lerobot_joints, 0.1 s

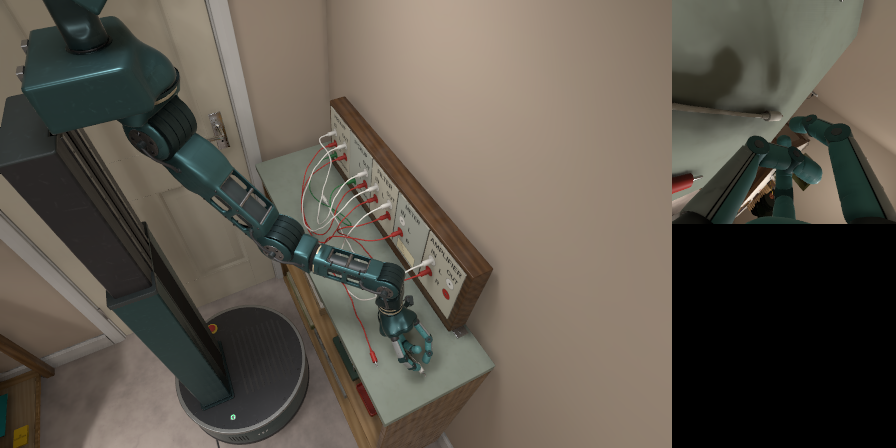R joints 43 34 54 -6 -79 33, 464 -458 886, 19 -75 -64, 16 -62 77, 25, tips 0 30 107, 14 8 152, -14 8 152. Torso joints 760. Base. Camera 151 -727 1864, 23 59 -77, 92 -39 -2
{"j1.pos": 43.1, "j2.pos": 34.2, "j3.pos": 53.8, "j4.pos": -5.9, "j5.pos": -79.3, "j6.pos": 33.5, "grip.pos": 17, "thumb_x.pos": 0.0, "thumb_y.pos": 29.7, "thumb_z.pos": 106.7, "index_x.pos": 14.1, "index_y.pos": 8.1, "index_z.pos": 152.1, "middle_x.pos": -14.3, "middle_y.pos": 8.2, "middle_z.pos": 152.2, "t1.pos": 759.8, "forward.pos": 0.0, "left.pos": 0.0, "turn_left.pos": 0.0}

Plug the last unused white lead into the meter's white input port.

{"j1.pos": 42.6, "j2.pos": 36.4, "j3.pos": 46.3, "j4.pos": -5.8, "j5.pos": -74.7, "j6.pos": 36.4, "grip.pos": 17, "thumb_x.pos": 0.0, "thumb_y.pos": 29.7, "thumb_z.pos": 105.9, "index_x.pos": 13.7, "index_y.pos": 8.5, "index_z.pos": 151.9, "middle_x.pos": -14.3, "middle_y.pos": 8.0, "middle_z.pos": 152.3, "t1.pos": 759.8, "forward.pos": 0.0, "left.pos": 0.0, "turn_left.pos": 0.0}
